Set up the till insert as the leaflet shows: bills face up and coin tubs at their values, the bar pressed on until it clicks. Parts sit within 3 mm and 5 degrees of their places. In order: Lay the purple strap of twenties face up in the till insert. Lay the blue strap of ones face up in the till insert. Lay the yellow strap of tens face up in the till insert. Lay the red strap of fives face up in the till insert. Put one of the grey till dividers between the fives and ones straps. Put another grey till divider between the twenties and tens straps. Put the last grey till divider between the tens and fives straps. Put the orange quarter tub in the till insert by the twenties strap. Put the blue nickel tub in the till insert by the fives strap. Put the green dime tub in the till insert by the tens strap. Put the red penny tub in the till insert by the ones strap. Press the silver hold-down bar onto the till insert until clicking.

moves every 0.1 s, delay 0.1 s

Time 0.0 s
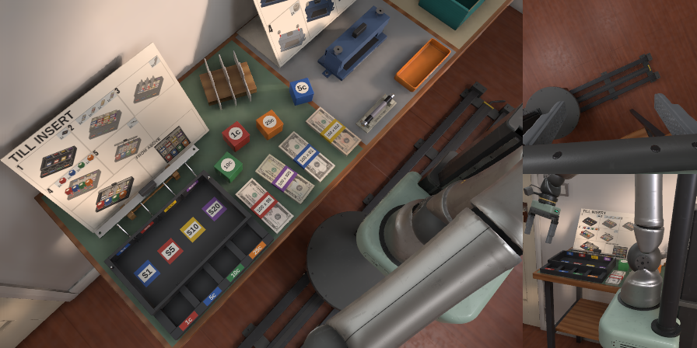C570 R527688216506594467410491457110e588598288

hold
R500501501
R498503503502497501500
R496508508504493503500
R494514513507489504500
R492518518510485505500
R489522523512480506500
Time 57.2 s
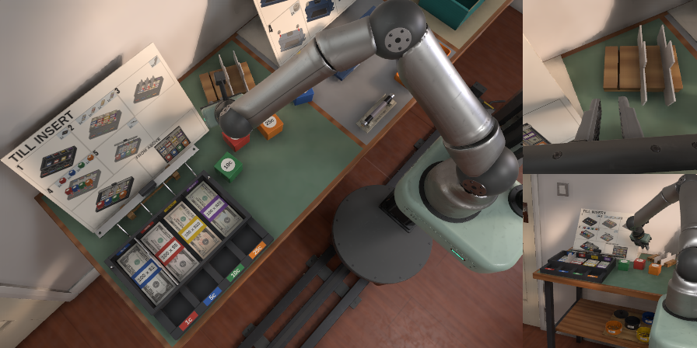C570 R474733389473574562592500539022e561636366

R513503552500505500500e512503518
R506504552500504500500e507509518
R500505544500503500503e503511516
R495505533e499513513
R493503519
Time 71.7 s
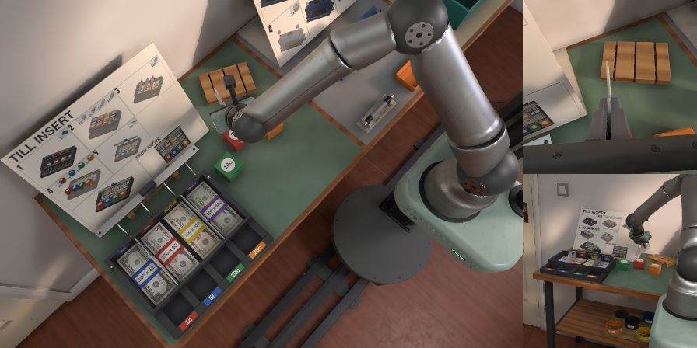C570 R475728372468574559588500548003e563630359

R481500451500494500500e482507482
R481501450500494500500e482508482
R480501450500495500500e481510481
R480501451500494500500e482511480
R481500451500494500500e483511479
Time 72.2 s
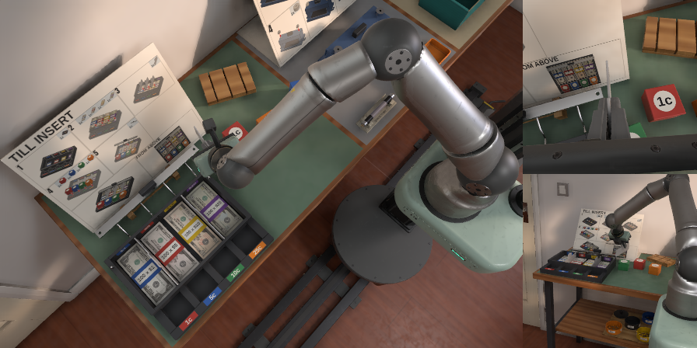C570 R464728344462574555582500557003e553635349

R481500450500494500500e482512478
R481500450500494501500e483513477
R481501451500494501500e483514476
R481501450500494500500e484515474
R481501451500494500500e484516473
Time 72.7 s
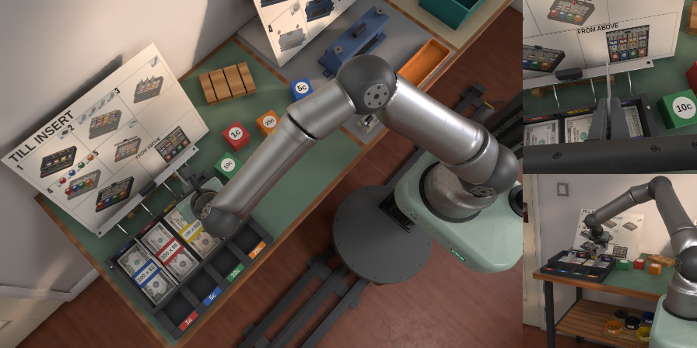C570 R454728317456574551575500566003e543642336

R481501451499494500500e486517473
R484500458499495500500e488516475
R488500468500496501500e491513480
R492500481
R497500493
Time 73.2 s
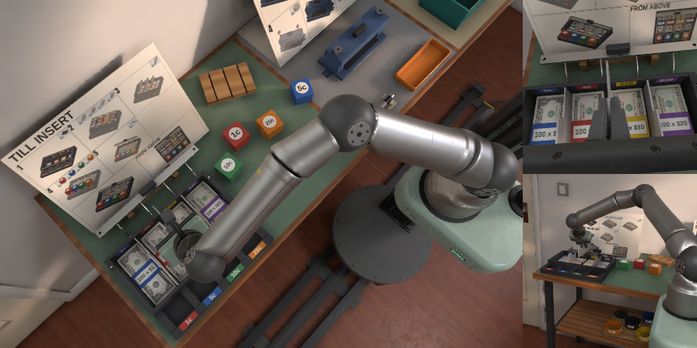C570 R446729297451574547570500571003e537650324

R500500499
hold
hold
R500506500499500498500
R500512501497500496500
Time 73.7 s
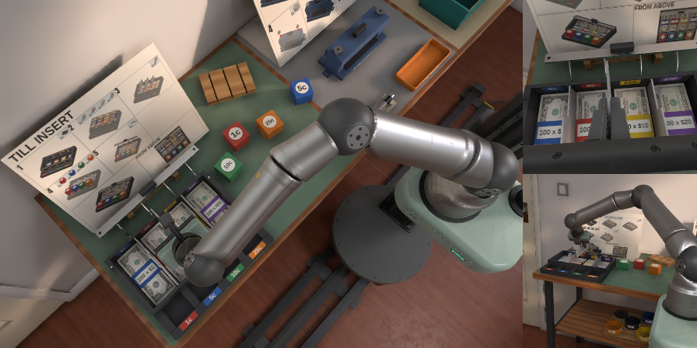C570 R446730297452575546570500572003e537650324

R499514501497500496500
R499513501497500497500
R500512500
R499509501
R499507500
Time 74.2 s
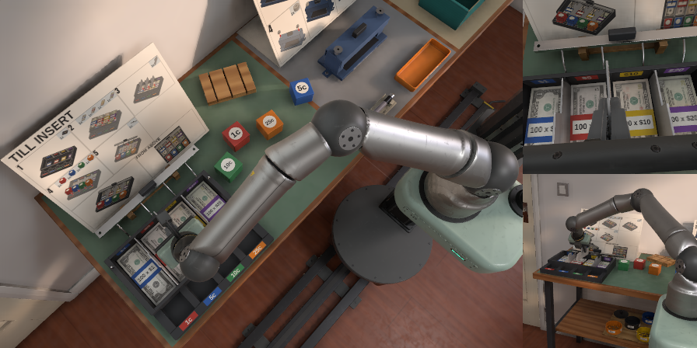C570 R446736297456578543570500571003e535654325

R499506500
R500506500
R501507500501500501500
R501511499503500503500
R501514499504500504500e497507495
